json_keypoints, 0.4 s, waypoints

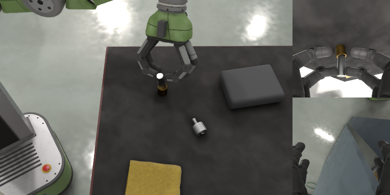R 499 -628 163, 0 0 -100, 0 100 0, 126, tips 18 -74 147, 18 74 147, -18 74 147, -18 -74 147. L 543 529 36, 38 -34 -86, 82 56 14, 29, tips 18 22 131, 18 -23 131, -18 -13 128, -18 14 128. Camera 884 293 590, -48 27 -84, 52 86 -2
{"right": {"points": [499.1, -628.0, 282.5, 498.9, -700.9, 162.4, 498.9, -554.8, 162.6], "thumb": [18.4, -73.8, 146.7], "index": [18.4, 73.6, 146.7], "middle": [-18.4, 73.6, 146.7], "ring": [-18.4, -73.6, 146.7]}, "left": {"points": [496.5, 570.5, 138.6, 562.5, 543.1, 39.2, 522.5, 515.8, 32.1], "thumb": [18.4, 22.3, 130.6], "index": [18.4, -22.6, 130.6], "middle": [-18.4, -13.1, 127.5], "ring": [-18.4, 13.9, 127.8]}}

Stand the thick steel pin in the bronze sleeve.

{"right": {"points": [499.4, -627.5, 282.5, 499.3, -700.5, 162.5, 499.3, -554.4, 162.6]}, "left": {"points": [510.2, 580.5, 140.2, 565.0, 544.9, 36.5, 524.0, 517.1, 36.2], "index": [18.4, -22.7, 130.6], "middle": [-18.4, -4.0, 122.1], "ring": [-18.4, 4.3, 121.9]}}
